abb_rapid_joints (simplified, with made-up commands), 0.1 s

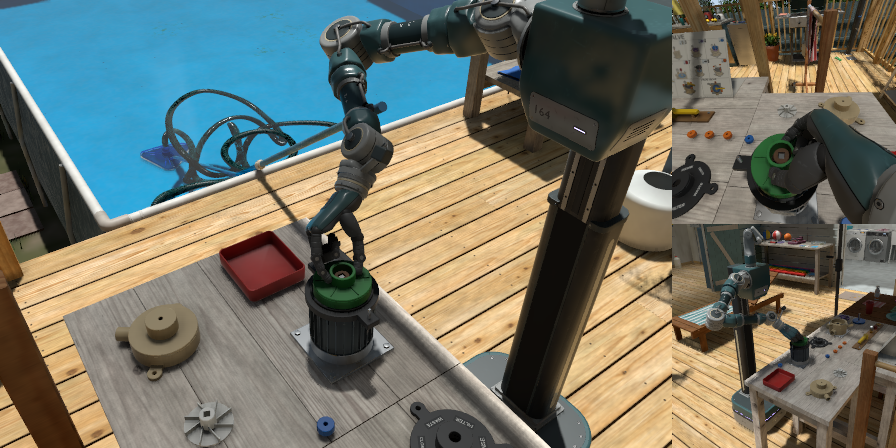R joints 50 63 -79 126 18 -43 112, 482 -75 175, 14 63 -76, 98 -21 0, 23, tips 15 21 124, 15 74 125, 6 43 72, -10 41 64, -21 39 58. Torso joints 781. Base. Camera 908 528 856, -44 -65 -62, -82 57 0
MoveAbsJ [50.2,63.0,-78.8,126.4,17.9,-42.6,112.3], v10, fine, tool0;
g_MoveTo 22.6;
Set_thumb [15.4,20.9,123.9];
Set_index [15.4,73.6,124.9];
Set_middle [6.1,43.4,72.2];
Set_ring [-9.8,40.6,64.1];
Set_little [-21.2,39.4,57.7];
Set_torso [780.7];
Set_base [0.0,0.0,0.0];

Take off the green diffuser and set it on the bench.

MoveAbsJ [50.2,63.0,-78.8,126.4,18.0,-42.7,112.3], v10, fine, tool0;
g_MoveTo 7.0;
Set_thumb [16.4,38.5,119.9];
Set_index [17.4,55.5,120.9];
Set_middle [6.1,43.4,69.4];
Set_ring [-9.8,40.6,61.3];
Set_little [-20.4,40.3,55.4];
Set_base [-0.1,0.0,0.0];
